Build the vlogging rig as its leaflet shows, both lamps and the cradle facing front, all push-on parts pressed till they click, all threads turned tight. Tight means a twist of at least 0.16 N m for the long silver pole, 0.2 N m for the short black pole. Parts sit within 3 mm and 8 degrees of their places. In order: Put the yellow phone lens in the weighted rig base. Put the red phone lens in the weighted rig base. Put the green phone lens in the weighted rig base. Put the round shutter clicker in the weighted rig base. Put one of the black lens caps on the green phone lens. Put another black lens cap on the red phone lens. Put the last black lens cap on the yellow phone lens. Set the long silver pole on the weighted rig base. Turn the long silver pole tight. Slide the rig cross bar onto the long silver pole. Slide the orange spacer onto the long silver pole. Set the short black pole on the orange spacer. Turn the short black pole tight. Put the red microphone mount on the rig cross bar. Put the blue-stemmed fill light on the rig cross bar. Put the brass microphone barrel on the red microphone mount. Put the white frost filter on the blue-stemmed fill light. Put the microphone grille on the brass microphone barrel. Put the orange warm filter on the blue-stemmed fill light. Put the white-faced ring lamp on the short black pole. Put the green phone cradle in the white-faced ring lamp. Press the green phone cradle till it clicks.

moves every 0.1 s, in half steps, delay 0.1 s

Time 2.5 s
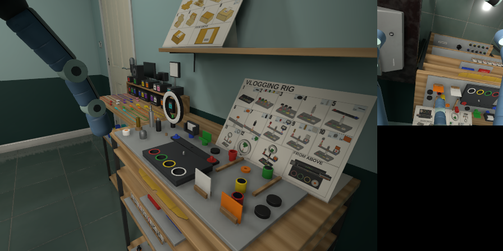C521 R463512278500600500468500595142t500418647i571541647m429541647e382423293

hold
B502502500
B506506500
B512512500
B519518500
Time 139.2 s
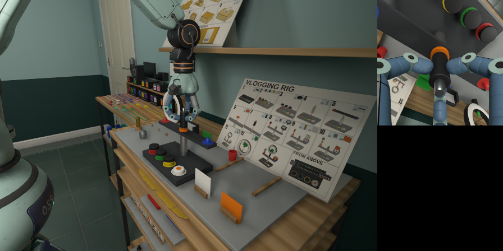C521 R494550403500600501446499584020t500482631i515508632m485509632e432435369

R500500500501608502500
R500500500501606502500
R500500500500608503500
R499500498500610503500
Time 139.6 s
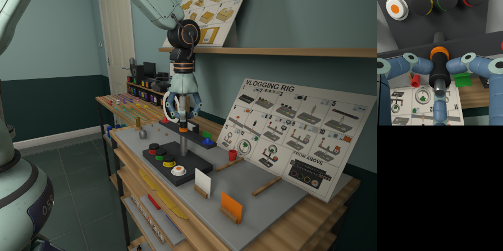C521 R494550404499600501525499597020t500482631i515508632m485509632e432435369

R499500498501608502500
R499500498500608500500
R500498500498608501500
R498498501500608503500
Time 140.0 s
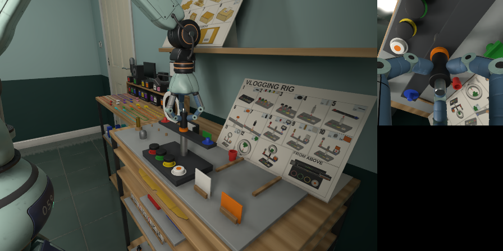C521 R494550403499600501588500548020t500482632i515508632m485509632e432436369

R498500501501608502500
R499500498500608500500
R497498500500608500500
R498498501501610502500i487494492
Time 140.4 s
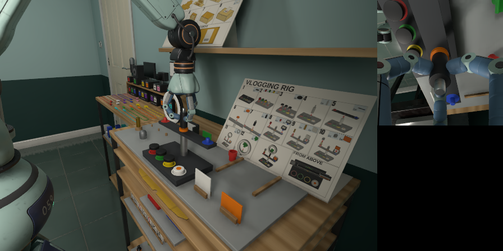C521 R494550403499600501595501469020t500482632i515509632m485509632e432435369

R498498501501608502500
R498498501501606502500
R498498501500610503500
R500498500498608501500
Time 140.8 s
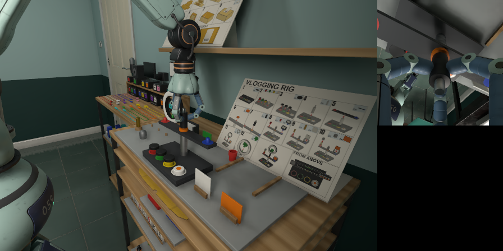C521 R494550403499600501542502409020t500482632i515509632m485509632e432435369

R500498500500608500500
R498498501500608500500
R498498501501610502500
R500498500500608503500
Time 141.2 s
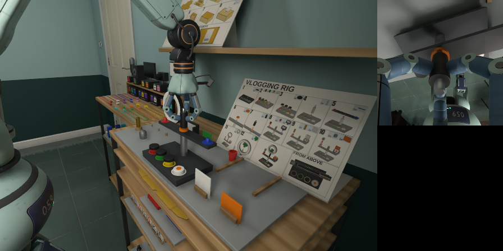C521 R494550403500600501463501407020t500482632i515509632m485509632e432435369

R500498500500600503500t500506497i490495494m509494494
R498498501500564500500t500502499i496498498m503498498
Rt500499500i501500500m499501500
R500500500500504500500t500497500i503502500m497502500
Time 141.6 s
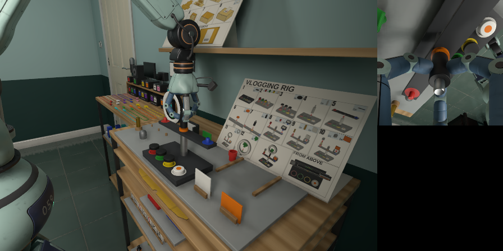C521 R494550403500600501424501435021t500481632i516509632m484509632e432435369

R500500500500494500500t500495500i504503500m496503500
R500500500500454500500t500494500i505504500m494503500
R500500500499412498500t500496500i504503500m496502500
R500500500499394498500
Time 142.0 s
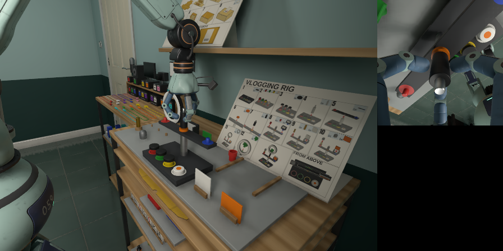C521 R494550403500600501449501414033t500475632i521512632m479512632e432435369

R500500500502390499500i501500500
R500500500502390499500
R500500500499390498500
R500500500499392498500
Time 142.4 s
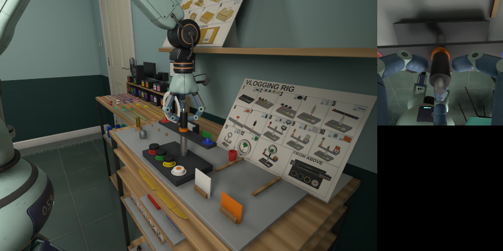C521 R493550403500600501530501405034t500475632i522512632m479513632e432435369

R500500500500392500500
R500500500502392499500
R500500500502392499500
R500500500499390498500
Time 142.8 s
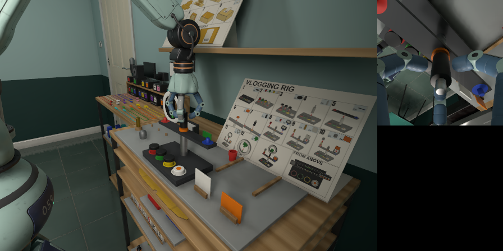C521 R493550403499600501590501457034t500475632i522512632m479513632e432435369

R500500500499392498500
R500500500500392500500
R502500499500392500500
R502500499500390497500
